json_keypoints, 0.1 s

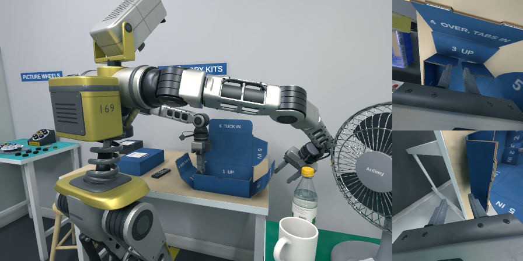R 439 -459 72, 20 61 -77, -14 80 59, 50. L 356 -128 76, -6 -2 -100, 98 16 -7, 27. Base. Camera -439 -567 415, 85 49 -19, 50 -87 -1
{"right": {"points": [415.3, -531.8, 164.3, 444.5, -486.9, 51.4, 434.4, -431.4, 92.4]}, "left": {"points": [363.4, -124.8, 195.6, 378.9, -123.9, 74.3, 332.4, -131.6, 77.5]}, "base": [0.0, 0.0, 0.000]}

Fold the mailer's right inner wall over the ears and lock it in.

{"right": {"points": [417.2, -532.1, 163.1, 446.1, -487.2, 50.1, 436.1, -431.7, 91.1]}, "left": {"points": [368.1, -121.6, 182.1, 384.8, -119.0, 60.8, 336.8, -127.3, 63.9]}, "base": [0.1, 0.2, 0.001]}
